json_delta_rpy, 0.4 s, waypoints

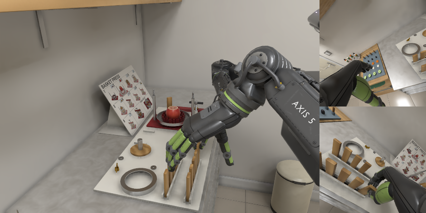R 389 -150 107, 0 0 -100, 98 -22 0, 5, tips 15 36 124, 23 56 125, 6 56 125, -10 40 62, -21 40 56. L 405 248 318, 0 -1 -100, -100 -1 0, 96, tips 15 12 123, 21 -106 124, 4 -106 125, -13 -107 122, -28 -104 102. Base. Camera 436 693 626, 10 -92 -39, -99 -10 -4

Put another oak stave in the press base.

{"right": {"position": {"x": 5.3, "y": -22.3, "z": 41.6}, "rotation": {"roll": 0.0, "pitch": 0.0, "yaw": -6.1}, "grip": 0.00, "thumb": {"thumb_x": 1.0, "thumb_y": 15.0, "thumb_z": -5.0}, "index": {"index_x": -1.3, "index_y": -7.1, "index_z": -2.8}, "middle": {"middle_x": -0.3, "middle_y": -7.9, "middle_z": -3.7}, "ring": {"ring_x": 0.0, "ring_y": 0.0, "ring_z": -3.9}, "little": {"little_x": -0.1, "little_y": 0.2, "little_z": -2.8}}, "left": {"position": {"x": -0.2, "y": 0.4, "z": 0.0}, "rotation": {"roll": 0.1, "pitch": 0.0, "yaw": 0.0}}}
